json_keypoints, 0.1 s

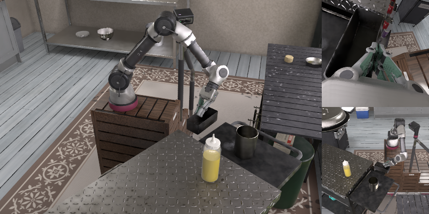R 374 418 965, 64 -28 -72, -42 -91 -1, 3. Camera 1775 657 1948, -79 -26 -56, -30 95 -2
{"arm": {"points": [297.9, 451.7, 1050.9, 379.0, 427.8, 965.0, 369.5, 407.2, 964.7]}}

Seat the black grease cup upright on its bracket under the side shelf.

{"arm": {"points": [298.3, 440.1, 1004.2, 376.9, 409.4, 918.2, 367.1, 391.7, 918.0]}}
